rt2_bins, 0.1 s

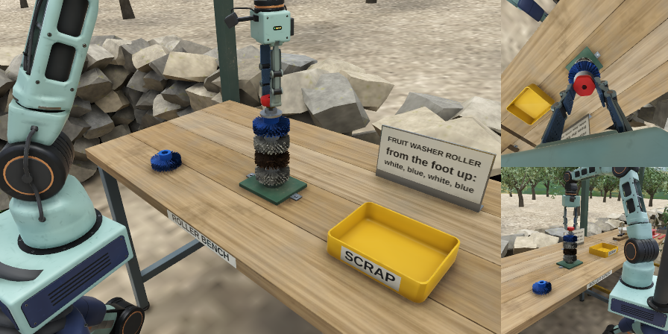R 494 -195 257, 0 0 -100, 63 78 0, 46. Base. Camera -227 -634 523, 72 51 -48, 55 -83 -5

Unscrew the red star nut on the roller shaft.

0 128 128 128 128 128 126 191 128 128 128
